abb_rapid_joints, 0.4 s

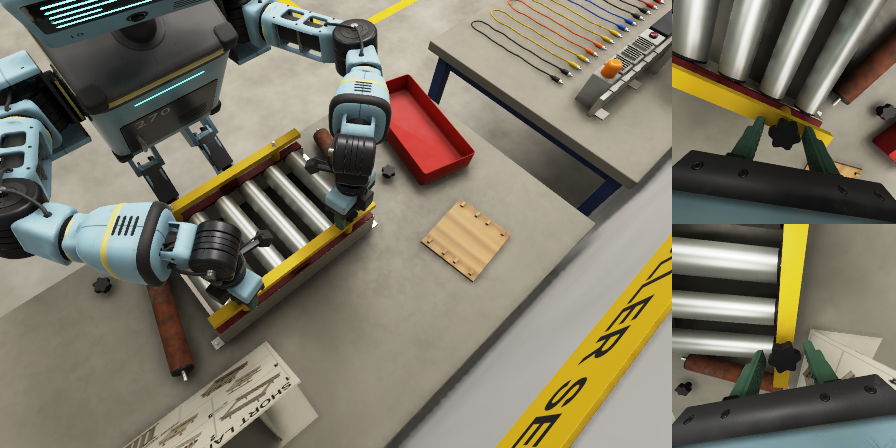R joints 136 22 -106 71 107 -86 118, 615 -146 950, 0 -1 -100, 95 31 0, 52. L joints 129 22 -93 71 -83 93 -119, 615 143 950, 1 1 -100, -22 98 1, 52. Torso joints 361. Base. Camera 922 -191 1716, -35 34 -87, 65 76 3
T_ROB_R: MoveAbsJ [136.3,21.6,-106.1,71.0,106.8,-85.9,118.4], vmax, fine, tool0;
T_ROB_R: g_MoveTo 52.4;
T_ROB_L: MoveAbsJ [129.0,22.5,-92.9,71.0,-83.1,93.0,-119.1], vmax, fine, tool0;
T_ROB_L: g_MoveTo 52.4;
Set_torso [361.0];
Set_base [0.0,0.0,0.0];

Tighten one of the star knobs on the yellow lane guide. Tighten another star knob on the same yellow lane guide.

T_ROB_R: MoveAbsJ [133.7,22.0,-101.8,70.8,103.6,-88.1,65.1], vmax, fine, tool0;
T_ROB_L: MoveAbsJ [130.4,22.3,-95.7,71.0,-81.3,91.5,-65.5], vmax, fine, tool0;
Set_torso [362.5];
Set_base [0.1,0.0,0.0];
